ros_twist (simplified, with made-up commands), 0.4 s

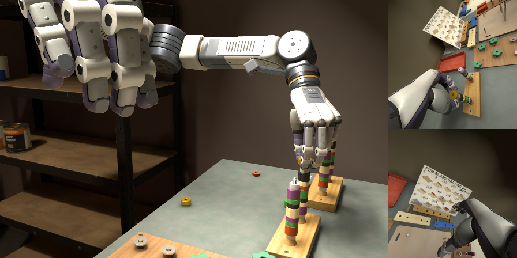R 633 52 356, 0 0 -100, 100 0 0, 96, tips 15 -12 123, 21 106 124, 4 106 125, -13 107 122, -28 104 102. L 537 540 153, 0 0 -100, -81 59 0, 17, tips 16 -31 124, 23 -63 126, 5 -63 126, -10 -41 57, -21 -41 52. Camera 870 -72 387, -70 67 -25, 69 72 0

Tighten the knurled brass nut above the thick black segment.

right_twist: {linear: {x: 0.000, y: 0.000, z: 0.000}, angular: {x: 0.00, y: 0.00, z: 0.00}}
right_gripper: {position: 0.096}
right_thumb: {thumb_x: 0.000, thumb_y: 0.000, thumb_z: 0.000}
right_index: {index_x: 0.000, index_y: 0.000, index_z: 0.000}
right_middle: {middle_x: 0.000, middle_y: 0.000, middle_z: 0.000}
right_ring: {ring_x: 0.000, ring_y: 0.000, ring_z: 0.000}
right_little: {little_x: 0.000, little_y: 0.000, little_z: 0.000}
left_twist: {linear: {x: 0.001, y: 0.000, z: -0.001}, angular: {x: 0.00, y: -0.01, z: -1.62}}
left_gripper: {position: 0.002}
left_thumb: {thumb_x: -0.006, thumb_y: 0.002, thumb_z: 0.000}
left_index: {index_x: 0.000, index_y: 0.000, index_z: 0.000}
left_middle: {middle_x: 0.000, middle_y: 0.000, middle_z: 0.000}
left_ring: {ring_x: 0.000, ring_y: 0.000, ring_z: 0.000}
left_little: {little_x: -0.002, little_y: -0.002, little_z: -0.004}
